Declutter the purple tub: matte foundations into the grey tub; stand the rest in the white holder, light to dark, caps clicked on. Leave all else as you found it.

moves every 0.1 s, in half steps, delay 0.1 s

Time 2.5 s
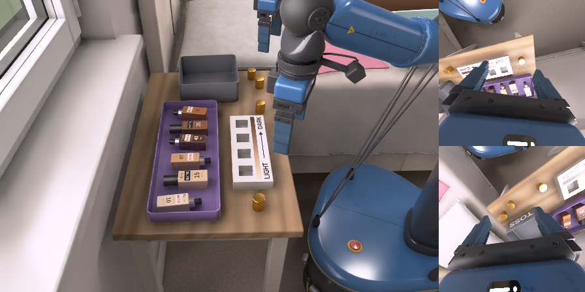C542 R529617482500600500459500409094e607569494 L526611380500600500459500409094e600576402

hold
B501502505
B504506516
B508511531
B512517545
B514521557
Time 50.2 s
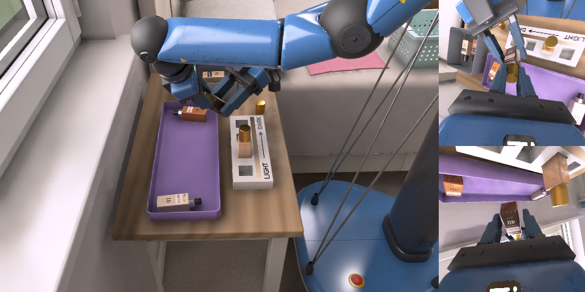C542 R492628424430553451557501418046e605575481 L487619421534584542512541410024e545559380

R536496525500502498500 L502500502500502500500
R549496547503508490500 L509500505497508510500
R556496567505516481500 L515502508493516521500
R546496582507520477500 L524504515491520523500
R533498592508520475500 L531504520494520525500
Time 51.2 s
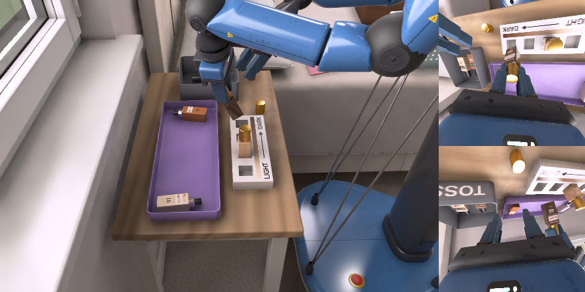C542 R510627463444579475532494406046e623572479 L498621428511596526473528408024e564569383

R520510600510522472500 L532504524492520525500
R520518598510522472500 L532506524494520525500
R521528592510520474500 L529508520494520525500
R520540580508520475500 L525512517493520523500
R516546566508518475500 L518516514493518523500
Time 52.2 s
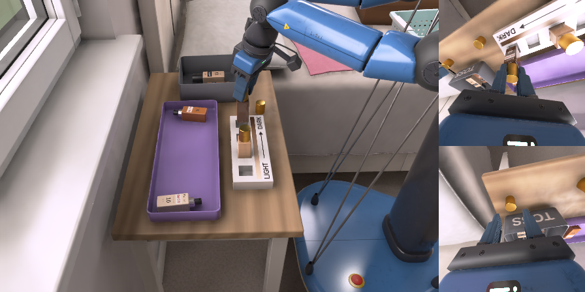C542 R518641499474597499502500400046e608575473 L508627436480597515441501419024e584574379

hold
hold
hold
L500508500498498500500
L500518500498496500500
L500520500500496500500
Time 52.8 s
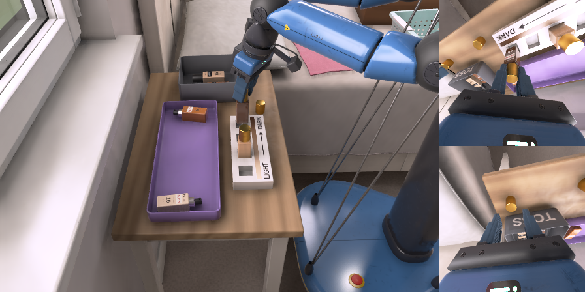C542 R518641500474597499502500400046e608575473 L508628436480597515442500419024e584574379

L500518500
L500520500
L500518500
L500514500
L500510500500500500515
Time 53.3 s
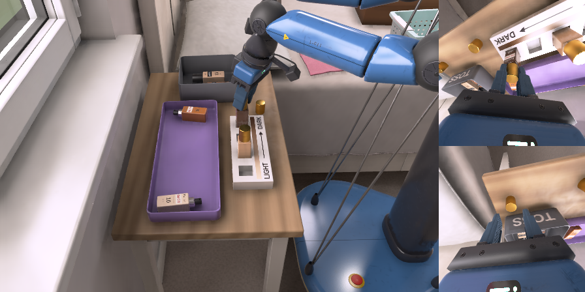C542 R518641499474597499502500400046e608575473 L508634436480597514443500418024e584574379

hold
hold
hold
hold
hold
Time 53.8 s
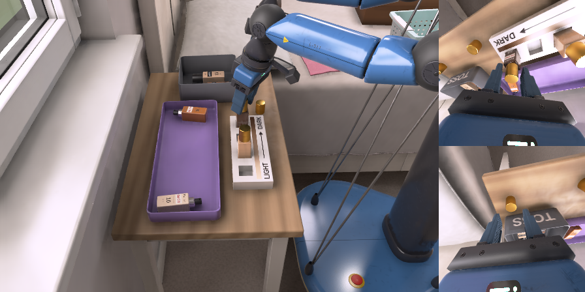C542 R518641499474597499502500400046e608575473 L508635436480597514443500418039e584574380

R500498500500500500494 L502478500
L496456503
R500500500 L472448516500490502500
L448454530500480502500
L441472539500476502500
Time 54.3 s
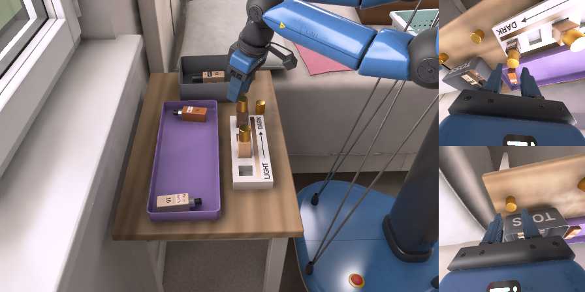C542 R519641499474597499502500400040e608575474 L503626438478596514448500415039e582574381

L439492543503474504504
L426512535503474504500
L418528522501474504500
L433546514501476504500
L455560512503478504500
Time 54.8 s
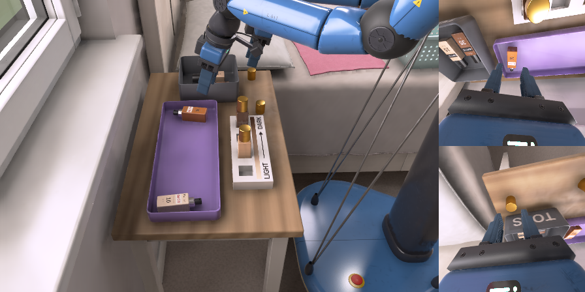C542 R518641500474597499502500400040e608575474 L484629447472596508470500405043e565567393

L473554508503482504500
R502498502500502500500 L485538506500486502500
L494520503500492502500
R500500500 L498508500
hold
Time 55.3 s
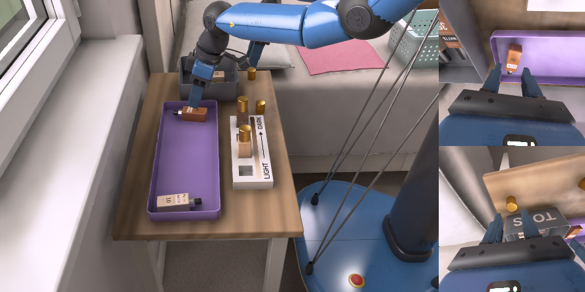C542 R519641500474597499501500400040e608575473 L478640449470595505483500401043e557561400

hold
hold
R500520498 L500520500
R502538498 L500538498
R502544500500498500500 L500544498
R500542500 L500542500
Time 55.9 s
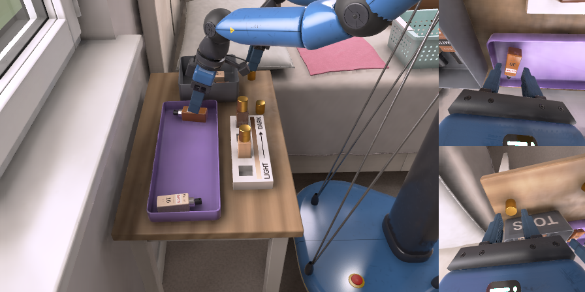C542 R519645499474597499501500400040e608575474 L478644449470595505483500402043e555560401

R500532500 L500534500500502500500
R500522500 L500522500
R502512500502500502500 L500510500
hold
R502498498500500500500
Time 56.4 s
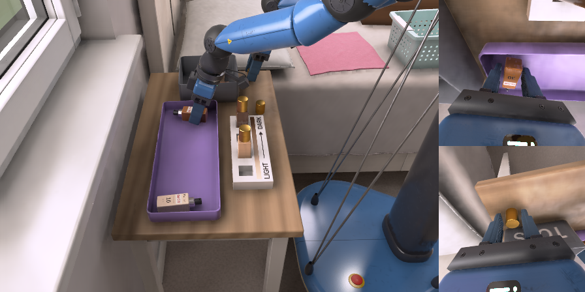C542 R518653500474597500502500400040e606575474 L478653449470595505482500402043e550555404

R500498500500500500460 L502500500500500500460
L502500500500500500460
R500500500 L500500500500500500460
hold
L500498500500500500460
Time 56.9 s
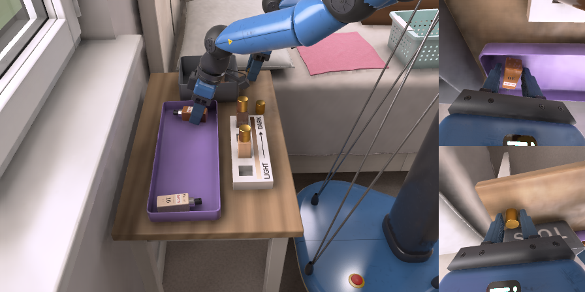C542 R518653499474596500502501400029e606575474 L478653449470595506482500402041e550555404

hold
hold
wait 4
R500478500 L500490500
R499456496498498498500 L498480500502500502500
R494440475489492495500 L498470502506508511500
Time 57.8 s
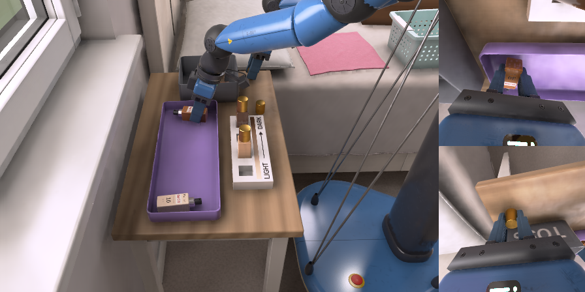C542 R518651499474596500502501400025e607575474 L478652449470595506482500402029e551556404

R487430453479484493500 L500460502511518519500
R483430436475478492500 L506458497513522522500
R477436426474476490500 L509462493516522526500
R469442426472476490500 L513464490516524526500
R463444426472478490500 L517466490516524526500
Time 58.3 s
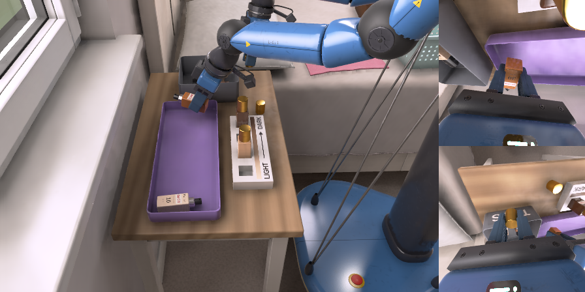C542 R515634486482596480517483403025e602575476 L479642448456588520467505406029e567568391

R454446430472478490500 L518468487516522526500
R446448435472476490500 L520470485516522526500
R443452438473476492500 L522470487514524524500
R437454442473478492500 L524472486514524524500
R435454445472478490500 L524472486516522524500
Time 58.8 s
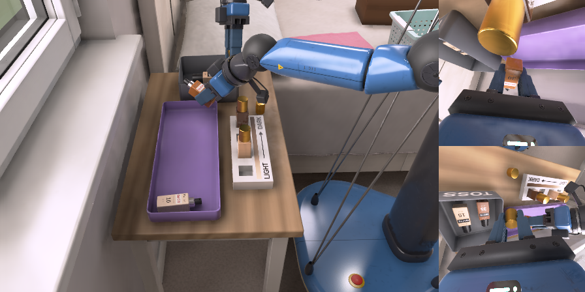C542 R502619467498589454534457416025e582574480 L484633445444571543445507417029e583574378

R436456447474478490500 L524472484516522524500
R440460450475478492500 L524472486516522524500
R449466455475480494500 L521476489514522524500
R467480464481484495500 L517482492511518519500
R484492476487490496500 L511484494508512513500
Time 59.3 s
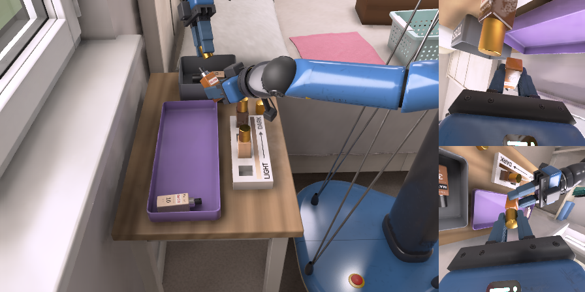C542 R486608452518574435545435438025e555565482 L491626441442550564427502432029e595576371

R496498486494496499500 L506490497505506507500
R501500496498498500500
R504502499 L502498500
R502502500
hold
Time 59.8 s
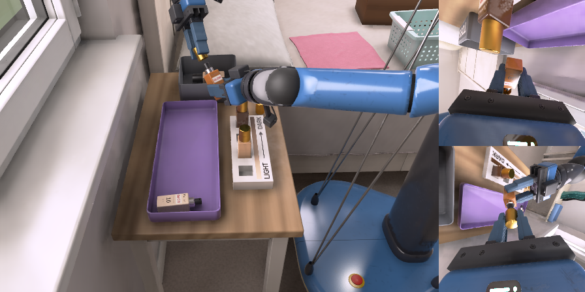C542 R484608449523569432546431445025e550563482 L492623440442544569423501436029e597576370

hold
hold
R508512489
R513524480
R514522482
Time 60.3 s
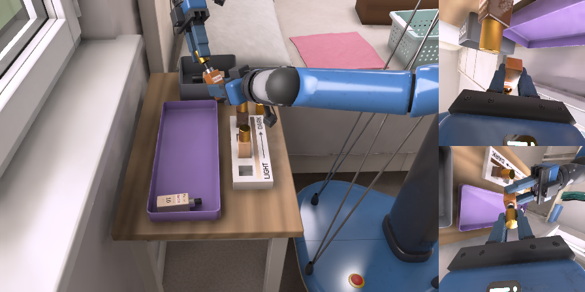C542 R485610447523569432546430445025e551563481 L492623440442544569423501436029e597576370

R510516488
R509514491
R509512491
R507510491
R505508493 L500498500500500502500
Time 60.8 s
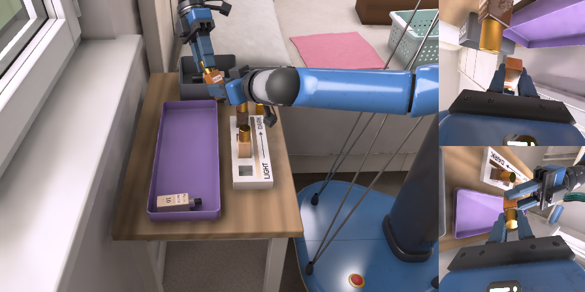C542 R488614444523569432546431445025e553565480 L492624440442544569423501436029e597576370

R505506493 L500496502
R503504495
R498498500
R497494505
R497494505
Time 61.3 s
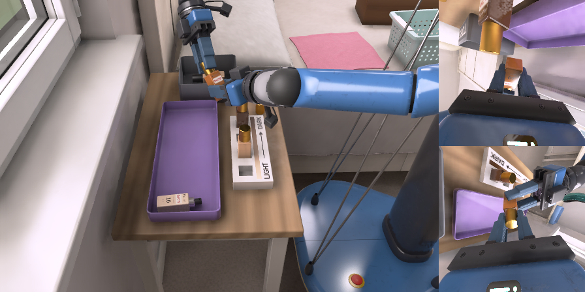C542 R488614444523570432546431445025e554565480 L492624440442544569424500435029e598576369

hold
hold
L502500500500500500517
hold
hold
hold
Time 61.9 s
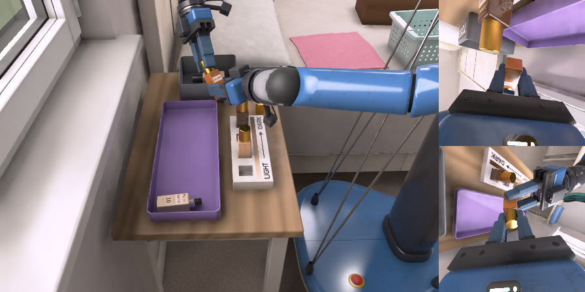C542 R487614444523570432546431445025e553565480 L492623440442544569424500436035e597576370

hold
hold
L502498498
L510498486
R500500498502502500500 L520498473500498498500
R498504488510510503500 L521500452497490490500
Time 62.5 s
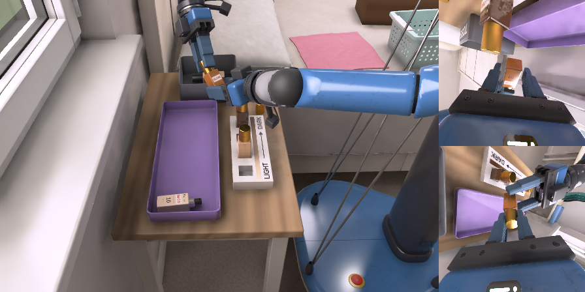C542 R487614444523570432546431444025e553565480 L494623438442544569424500435046e599576369

R497508476519518507500 L515504433493482483500
R495512462523522509500 L499512425491478477500
R497514452526522510500 L481518426490478475500
R507514452526522510500 L469520428490478475500
R520514457523524509500 L464520430489476477500
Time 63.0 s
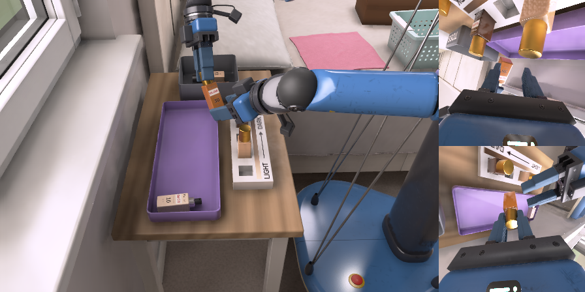C542 R487617435505584445539448424025e561569475 L494626419441559555437509423046e605575368

R529514462523524509500 L462520433489476477500
R538512468525522508500 L462520433488476475500
R543508474525522508500 L464520432488476475500
R545508475523522509500 L462522433490476475500
R545510475523522509500 L460520433490476475500
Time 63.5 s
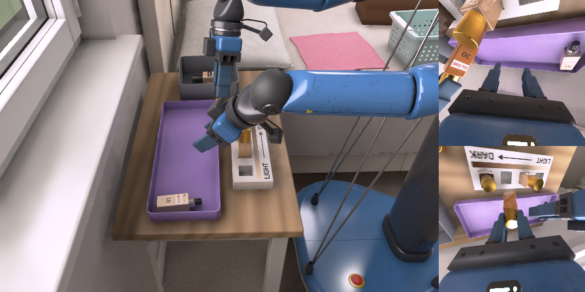C542 R496621426487594468523472407025e577573471 L484632400447577535459513410046e595576370

R545512477525522508500 L462520435488478475500
R540516482525522508500 L462520435488478475500
R533520487523522507500 L464518434489476477500
R519520493517516506500 L467518440489478477500
R506518499511510505500 L472516447491480477500
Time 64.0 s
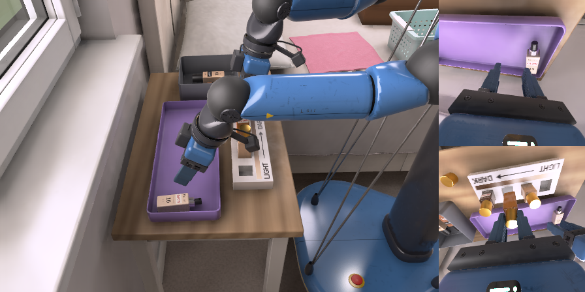C542 R507625421475597495504496400025e586575471 L474638381461590517483511402046e578574370

R500512502506506501500 L478510459493482483500
R500504502 L486506472494488489500
L492504487495494493500
L497500494
R502498500500502502500
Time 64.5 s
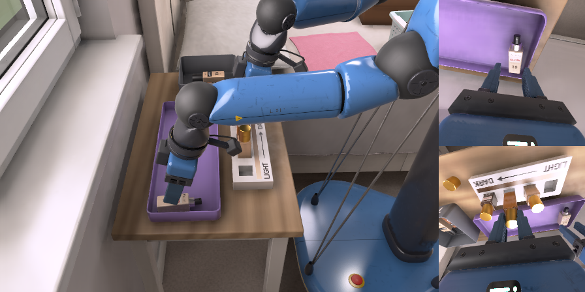C542 R507627421474597500500500400025e586575470 L469641373471595508495507400046e565570369

R500500500
hold
hold
R502508500502498498500
R502516502502496498500
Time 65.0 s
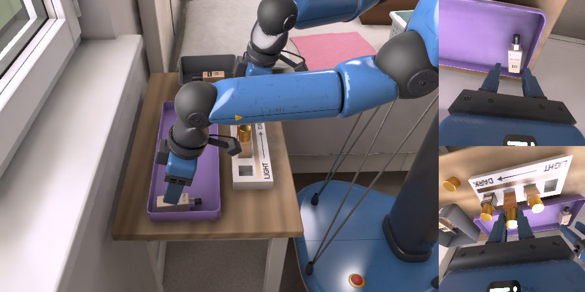C542 R507628421473596500500500400025e586575470 L469640373471595508495507400046e565570369

R502520500
R502518500
R500518500
R500518500
R500514500
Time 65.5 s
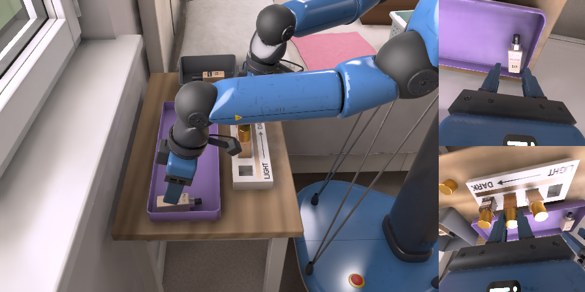C542 R507634421474597500501501400025e586575470 L469640373471595508495507400046e565570369

R500510500500500500515
hold
hold
hold
hold
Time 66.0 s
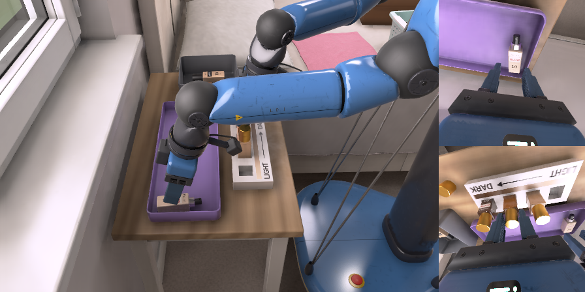C542 R507635421474597500501501400038e586575470 L469640373471595508495507400046e565570369

L500500500
hold
hold
R500478500 L502500500500498500488
R500454502 L502500500498496498500
R503432506 L502498500498494498500
